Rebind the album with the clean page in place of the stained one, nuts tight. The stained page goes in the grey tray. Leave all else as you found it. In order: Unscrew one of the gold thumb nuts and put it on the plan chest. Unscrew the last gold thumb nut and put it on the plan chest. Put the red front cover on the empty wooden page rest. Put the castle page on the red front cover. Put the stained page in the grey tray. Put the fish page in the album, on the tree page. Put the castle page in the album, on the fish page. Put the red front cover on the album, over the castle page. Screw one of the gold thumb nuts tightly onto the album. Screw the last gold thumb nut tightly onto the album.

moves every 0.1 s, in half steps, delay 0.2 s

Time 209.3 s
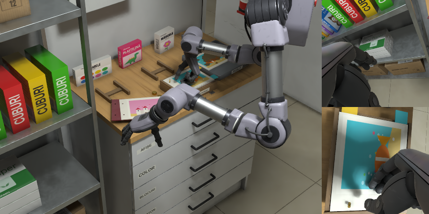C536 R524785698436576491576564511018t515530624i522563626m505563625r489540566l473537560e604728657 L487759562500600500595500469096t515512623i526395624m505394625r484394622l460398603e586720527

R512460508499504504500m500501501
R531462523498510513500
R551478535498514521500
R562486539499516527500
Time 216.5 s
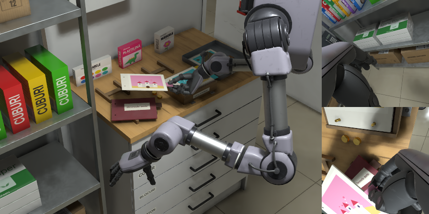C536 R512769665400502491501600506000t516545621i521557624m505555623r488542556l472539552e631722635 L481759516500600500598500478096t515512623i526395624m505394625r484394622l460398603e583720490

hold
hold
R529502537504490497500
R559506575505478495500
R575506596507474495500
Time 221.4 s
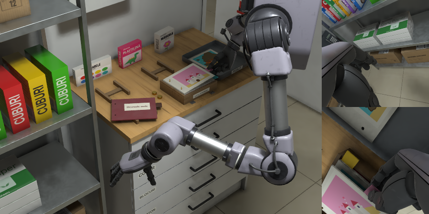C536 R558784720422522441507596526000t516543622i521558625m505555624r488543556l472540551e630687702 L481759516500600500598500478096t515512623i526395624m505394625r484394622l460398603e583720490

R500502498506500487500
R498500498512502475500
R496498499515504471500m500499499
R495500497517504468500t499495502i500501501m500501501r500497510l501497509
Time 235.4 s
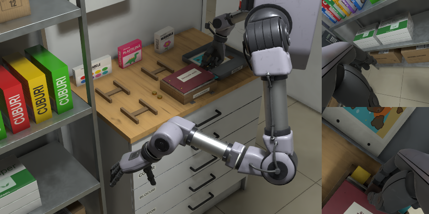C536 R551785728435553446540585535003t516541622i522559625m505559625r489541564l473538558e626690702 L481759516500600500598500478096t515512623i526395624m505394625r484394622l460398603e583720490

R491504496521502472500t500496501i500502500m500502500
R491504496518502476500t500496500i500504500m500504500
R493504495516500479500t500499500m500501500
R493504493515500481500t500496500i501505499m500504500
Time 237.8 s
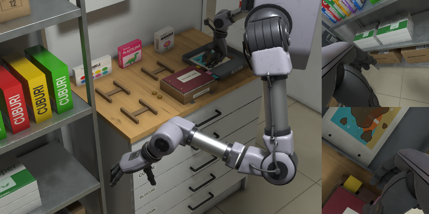C536 R556781731438559449546580538035t515522624i523572625m505572625r489540566l473537560e627682706 L481759516500600500598500478096t515512623i526395624m505394625r484394622l460398603e583720490

R510472508478498526500
R498472502489492518500
R482480493509484502500
R472488483523480492500m500499500
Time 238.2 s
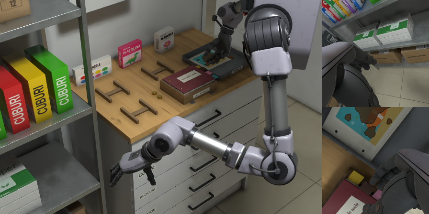C536 R557775733430541441530591528035t515522624i523572625m505572625r489540566l473537560e625676710 L481759516500600500598500478096t515512623i526395624m505394625r484394622l460398603e583720490

R470492481528478489500
R470494481529478491500
R470494481527480491500
R470494481527478491500
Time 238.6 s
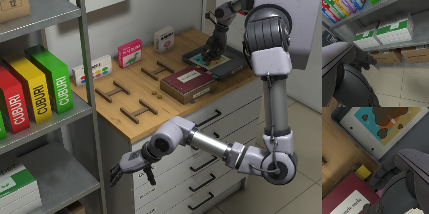C536 R551774729444557440530582549035t515522624i523572625m505571625r489540566l473537560e626673711 L481759516500600500598500478096t515512623i526395624m505394625r484394622l460398603e583720490

R470494481527478491500
R472496481527478491500
R470496481529478491500
R468496482529478491500
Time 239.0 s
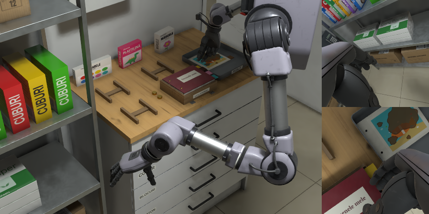C536 R546773726456570444526570566035t515522624i523572625m505571625r489540566l473537560e627678709 L481759516500600500598500478096t515512623i526395624m505394625r484394622l460398603e583720490

R470496481529478491500
R470496481529480491500
R470496481528480489500
R472496481526478489500
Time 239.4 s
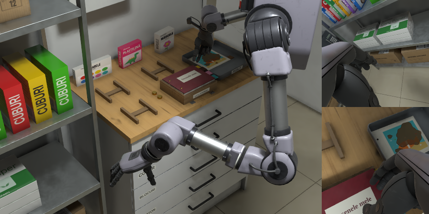C536 R540773722472585456517549585035t515522624i523572625m505571625r489540566l473537560e626696697 L481759516500600500598500478096t515512623i526395624m505394625r484394622l460398603e583720490

R472496479527478491500
R472498479529478491500
R470498479529478491500
R470498479528478489500
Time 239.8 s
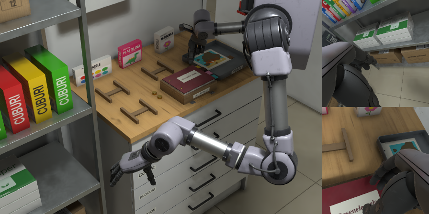C536 R534772718485595471506530595035t515522624i523572625m505571625r489540566l473537560e619712683 L481759516500600500598500478096t515512623i526395624m505394625r484394622l460398603e583720490

R472498481526480489500
R472498479527478491500
R474498478529478491500
R481498483523484492500
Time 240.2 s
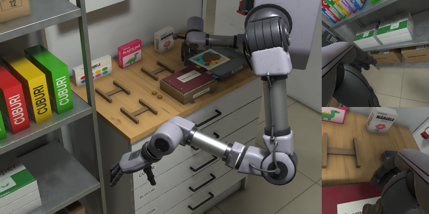C536 R528771715496599490491510599035t515522624i523572625m505571625r489540566l473537560e610722667 L481759516500600500598500478096t515512623i526395624m505394625r484394622l460398603e583720490

R490500492
hold
R500500502
hold
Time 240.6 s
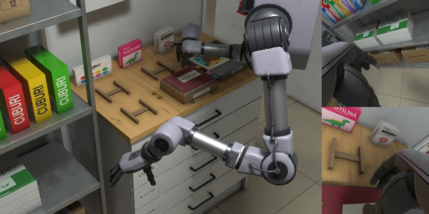C536 R525771713500600500484500599035t515522624i523572625m505571625r489540566l473537560e607725660 L481759516500600500598500478096t515512623i526395624m505394625r484394622l460398603e583720490

R493502493500476500500
R480508481500438500500
R470512471500410500500
R468512467498400500500
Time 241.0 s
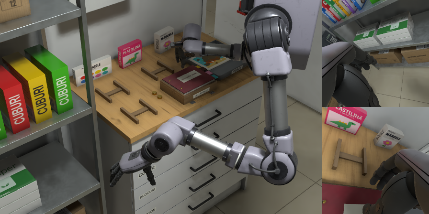C536 R523772711501600500463500593035t515522624i523572625m505571625r489540566l473537560e610724661 L481759516500600500598500478096t515512623i526395624m505394625r484394622l460398603e583720490

R468510467498398502500
R468508469498400502500
R468510469498402502500
R466510470498398502500
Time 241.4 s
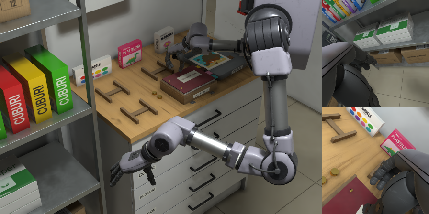C536 R517775704501600500410501544035t515522624i523572625m505571625r489540566l473537560e615721668 L481759516500600500598500478096t515512623i526395624m505394625r484394622l460398603e583720490

R466510470498400500500
R466510470498400500500
R466510468498400500500
R466510470498400500500
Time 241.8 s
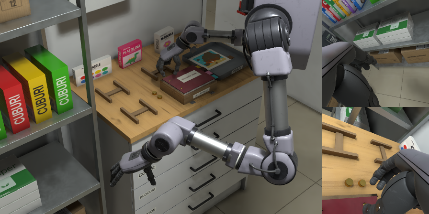C536 R509777697501600501404501471035t515522624i523572625m505571625r489540566l473537560e606718678 L481759516500600500598500478096t515512623i526395624m505394625r484394622l460398603e583720490

R466508468498400500500
R466508468498400500500
R473506473498422500500
R485500484498462498500
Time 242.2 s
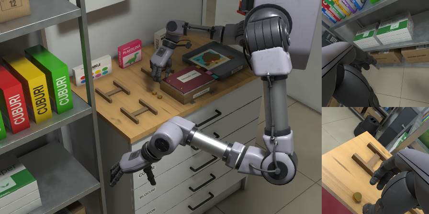C536 R502780691500600501449501414035t515522624i523572625m505571625r489540566l473537560e582718677 L481759516500600500598500478096t515512623i526395624m505394625r484394622l460398603e583720490

hold
hold
R500500500500500500500
hold
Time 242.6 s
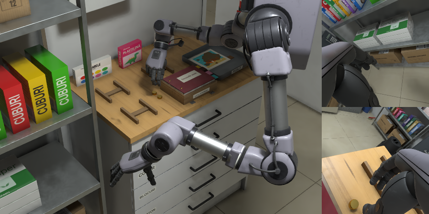C536 R500780689500600500465500406035t515522624i523572625m505571625r489540566l473537560e575717675 L481759516500600500598500478096t515512623i526395624m505394625r484394622l460398603e583720490

R500520500t500501500
R502552500t501505499i500498499m500498499r500500499l500500499
R502574498t500501500i500499500m500499500r500501500l500501500
R500580498m500501500r500500501
R500566500t500503500i500499500m500499500r500500499l500500499
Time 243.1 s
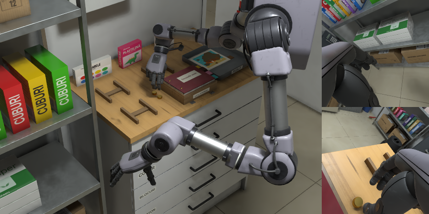C536 R501790689500600500465500406031t515525624i523571625m505570625r489540565l473537559e571717673 L481759516500600500598500478096t515512623i526395624m505394625r484394622l460398603e583720490

R500540500t500501500i500499500m500499500r500499500l500499500
R502522500t500504500i500496500m500496500
R500508500t500504500i500496500m500496500r500500501
Ri500496500m500496500
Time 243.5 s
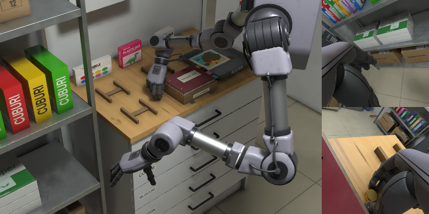C536 R501800689500600500465500406028t515526624i522569625m505569625r489539566l473537559e564715671 L481759516500600500598500478096t515512623i526395624m505394625r484394622l460398603e583720490

Rt500504500i500496500m500496500
Rt499504500i500496500m500496500
Rt499505500i500495500m500496500
Rt499505500i500495500m500496501
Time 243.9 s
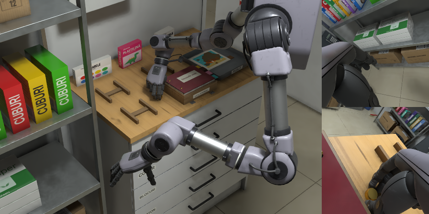C536 R501800689500600501465501406020t516528625i522564625m505564625r489540566l473537560e564715671 L481759516500600500598500478096t515512623i526395624m505394625r484394622l460398603e583720490

Rt500506500i500495500m500496501
Rt500501499i500501500m500495500
Rt500505499i500498499m500499499
Rt500509497i500496498m500498498r500500498l500501499
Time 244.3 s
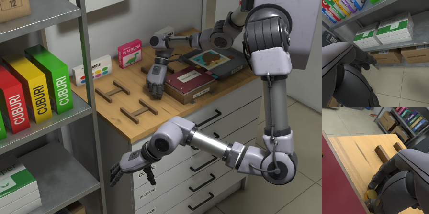C536 R500800689500600501465501406016t515529625i522561626m505559626r489540566l473537560e564715671 L481759516500600500598500478096t515512623i526395624m505394625r484394622l460398603e583720490

Rt500511498i500495499r500500497l500500497
Rt500511497m500497499r500500497
Rr500500497l500500497
Rr500500497
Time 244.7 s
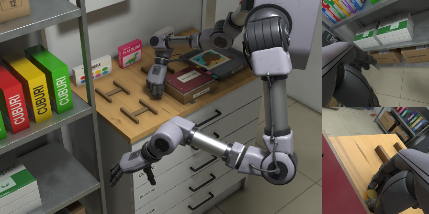C536 R501800689500600501465501406015t515530625i522561625m505560625r489540564l473537557e564715671 L481759516500600500598500478096t515512623i526395624m505394625r484394622l460398603e583720490

Rr500500497l500500498
Rt501510498r500500497l500500498
R500482498
R502446498
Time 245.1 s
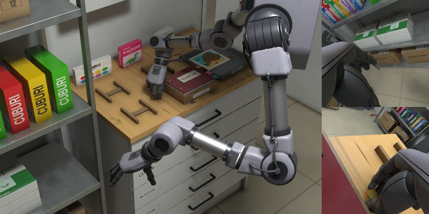C536 R501800689500600501465501406015t515530625i522560625m505560625r489540560l473537554e564715671 L481759516500600500598500478096t515512623i526395624m505394625r484394622l460398603e583720490

R505420503500496500500m500496498r500501499l500501499
R508414509500490500500
R523430526498468500500
R547462554498436498500r500501499l500501499
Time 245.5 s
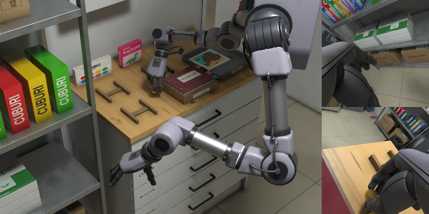C536 R501785689500600501468501405015t515531625i522561626m505560625r488541558l473538553e573717674 L481759516500600500598500478096t515512623i526395624m505394625r484394622l460398603e583720490

R553492565500428498500
R542510549500444500500
R527516525500468498500
R510510510500486498500
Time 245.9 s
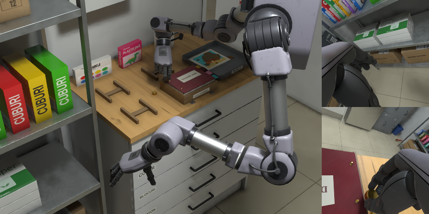C536 R510781700499600501507501400015t515531625i522561626m505560625r488542557l472539552e568713679 L481759516500600500598500478096t515512623i526395624m505394625r484394622l460398603e583720490

hold
hold
hold
R502500498t502512497i499493498m500495498r500501500l500501500
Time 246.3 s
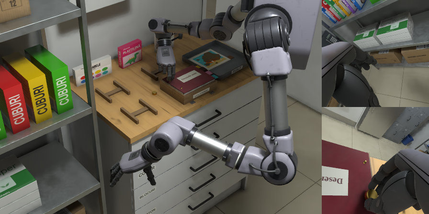C536 R512783702500600500517500401015t515531625i522561626m505560625r488542557l472539552e564711679 L481759516500600500598500478096t515512623i526395624m505394625r484394622l460398603e583720490

R502502498t502513496r500501499l500501499
R502506498
R500506500i499492497m500494498
R500506500
R500508500500508500500
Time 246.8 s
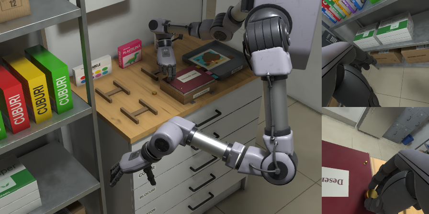C536 R512784701500600500517500401014t516531625i522561626m505560625r488543556l472540551e564711679 L481759516500600500598500478096t515512623i526395624m505394625r484394622l460398603e583720490

R500506500500546500500m500495498
R500502502500588500500
R502502502500608500500
R502502500500612502500
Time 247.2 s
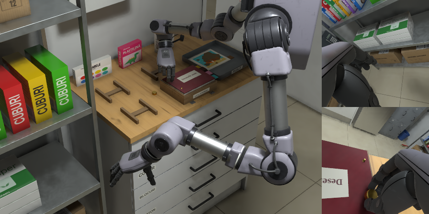C536 R512785701500600501494501400014t516531625i522561625m505559625r488543556l472540551e574713681 L481759516500600500598500478096t515512623i526395624m505394625r484394622l460398603e583720490

R502502500500612502500
R502502500498612502500
R502502500500612502500
R502502500500610502500
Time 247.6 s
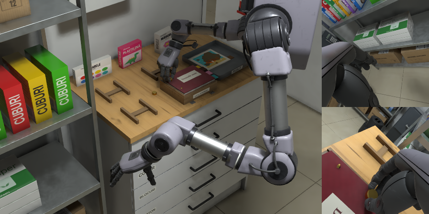C536 R512785702501600501422501438014t515531624i522561625m505560625r488543556l472540551e600716682 L481759516500600500598500478096t515512623i526395624m505394625r484394622l460398603e583720490

R502502498500610502500
R502502498500608502500
R502502498502610502500
R502502498502612500500
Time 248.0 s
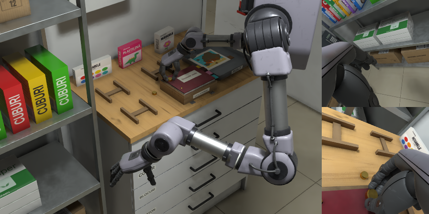C536 R512785702501600499401501513014t515531624i522561625m505560625r488543556l472540551e610722667 L481759516500600500598500478096t515512623i526395624m505394625r484394622l460398603e583720490

R502502500502614500500
R502502500502614500500
R500502498502612498500
R500500498502610498500
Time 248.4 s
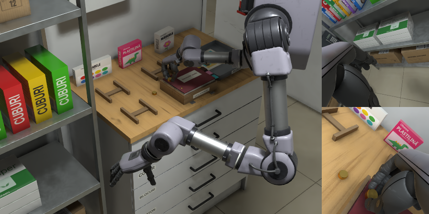C536 R512785702499600499443501582014t515531624i522561625m505560625r488543556l472540551e600728650 L481759516500600500598500478096t515512623i526395624m505394625r484394622l460398603e583720490

R502500498502612498500
R502502498502614498500
R500502500500612498500
R500500498500614498500
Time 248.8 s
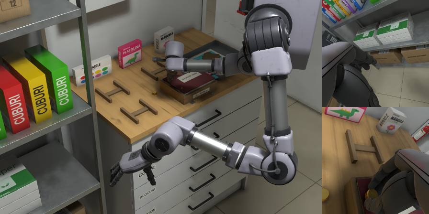C536 R512785702499600499522501598014t515531624i522561625m505560625r488543556l472540551e579727645 L481759516500600500598500478096t515512623i526395624m505394625r484394622l460398603e583720490

R500500498499614496500
R500500498499606496500
R502498498500568498500
R502498498500528498500
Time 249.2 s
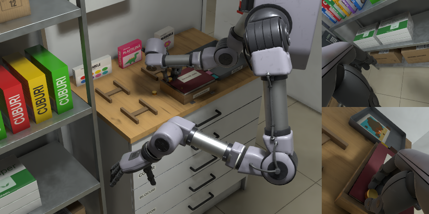C536 R512785702499600500587501549014t515531624i522561625m505560625r488543556l472540551e559719652 L481759516500600500598500478096t515512623i526395624m505394625r484394622l460398603e583720490

hold
R500500500
hold
Rt501510498i500494499
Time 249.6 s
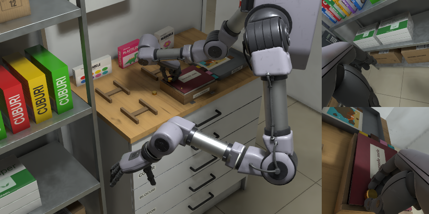C536 R512785702500600500595500530014t516531624i522561625m505559625r488543556l472540551e556717654 L481759516500600500598500478096t515512623i526395624m505394625r484394622l460398603e583720490

Rt500504499i500498499m500498499
Rt500499500i500500499m500501500
R500498500i500501500
R500494500500496500500i500501500m500501500
R500494500500460500500t500499500i500501500m500501500
R500498500498416500500t500498500i500502500m500503500
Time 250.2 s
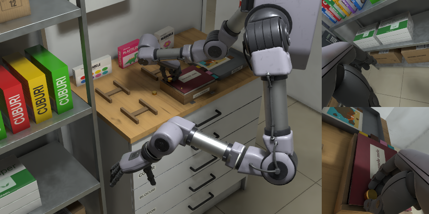C536 R512785702500600500595500530018t515529625i522562625m505561626r488543556l472540551e556717654 L481759516500600500598500478096t515512623i526395624m505394625r484394622l460398603e583720490

R502502498498394500500t500494499i501506500m500508499r500499502l500499502
R500500500500390502500t500496500r500499505l500499504
R500500500502390502500r500498506l500499504
R502500500502386502500m500501500r500499506l500499505
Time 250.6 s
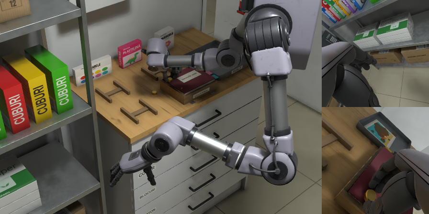C536 R512784702500600499552501585028t515525624i522567625m505568625r488542559l473539553e573725647 L481759516500600500598500478096t515512623i526395624m505394625r484394622l460398603e583720490

R502500500500388502500i500501500r500499504
R500500500500390502500r500500503l500499503
R500500500500388502500
R500500500498390502500r500500501
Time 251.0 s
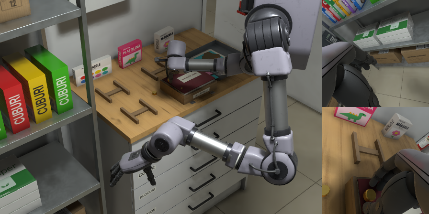C536 R512784701501600500471500596030t515524625i522569625m505569625r489540565l473538558e595729647 L481759516500600500598500478096t515512623i526395624m505394625r484394622l460398603e583720490

R500500502498390502500
R498498502498388502500
R500498500498388502500
R498498500498388500500
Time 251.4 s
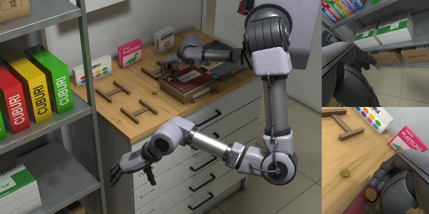C536 R512784701501600500415501553030t515524625i522569625m505569625r489540566l473538559e607726657 L481759516500600500598500478096t515512623i526395624m505394625r484394622l460398603e583720490

R500498502498390500500
R498498502496390501500
R498498502496388501500
R496496501496386501500
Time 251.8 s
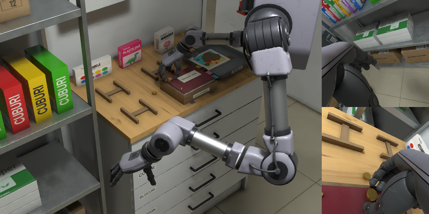C536 R513785702501600502407502463030t515524625i522569625m505569625r489540566l473538559e605717680 L481759516500600500598500478096t515512623i526395624m505394625r484394622l460398603e583720490

R498496498496388501500
R498496498498388498500
R498498498498388498500
R498498498497394496500t500503499i500499500
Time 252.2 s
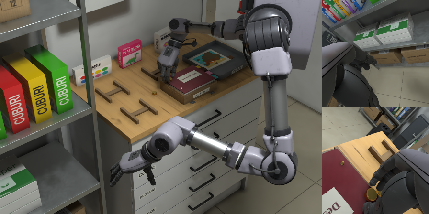C536 R512785702499600502466501406030t515524625i522569625m505569625r489540566l473538559e582714683 L481759516500600500598500478096t515512623i526395624m505394625r484394622l460398603e583720490

R500500498497428496500t500506499i500496500m500496500
R502504498500474498500i500496500
Rt500503500i500496500m500496500
R502502500500500498500t500503500i500495500m500496500
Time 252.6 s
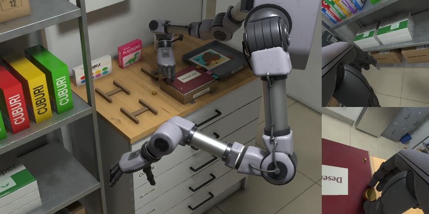C536 R512785702499600500517500401022t515529624i522566625m505566625r489540566l473538559e564711679 L481759516500600500598500478096t515512623i526395624m505394625r484394622l460398603e583720490

R498500498m500496500
Rt500498500i500495500m500496500
Ri500500499m500496500
Rt500503500i500499500m500500499
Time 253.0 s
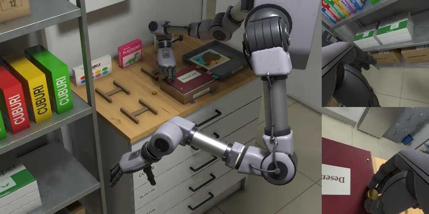C536 R513785702500600500517500401017t515529624i522562626m505562625r489540566l473538559e563711679 L481759516500600500598500478096t515512623i526395624m505394625r484394622l460398603e583720490

R500500502500520500500t500508499i500497499m500498499r500500498l500500499
R500500502500564500500t500511498i500495499m500497499r500500497l500500497
R500502500502598500500r500500497
R502500498500610500500t501509497i500494498m500495498r500500497l500500498
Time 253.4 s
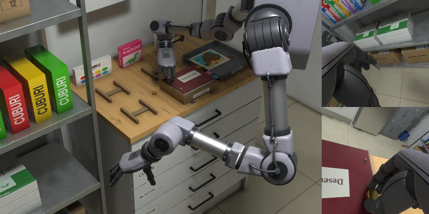C536 R512785702500600500504500400016t515530624i522562625m505562625r489540565l473538558e565711679 L481759516500600500598500478096t515512623i526395624m505394625r484394622l460398603e583720490

R500500498498612502500t502509497r500500497l500500498
R500500500498614502500t503509497r500500497l500500498
R500500498500614502500r500501497l500500498
R500500498500610502500r500501497l500501498
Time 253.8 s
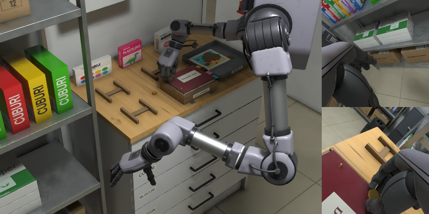C536 R512785701501600501431501428015t514531624i522561625m505561625r489540561l473538555e591715683 L481759516500600500598500478096t515512623i526395624m505394625r484394622l460398603e583720490

R500500498500612502500
R500500500502610502500r500501498l500501498
R498500500502612502500
R498500500502612502500
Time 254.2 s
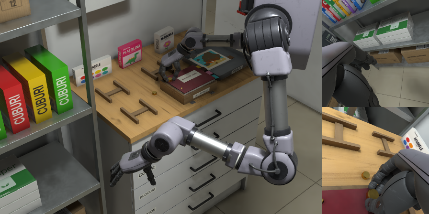C536 R512785701501600499400501502015t515531624i522561625m505561625r488541557l473539553e608719674 L481759516500600500598500478096t515512623i526395624m505394625r484394622l460398603e583720490

R498500500504612499500r500501499l500501499
R498500500504612499500
R500500500502610500500
R500500500502612500500
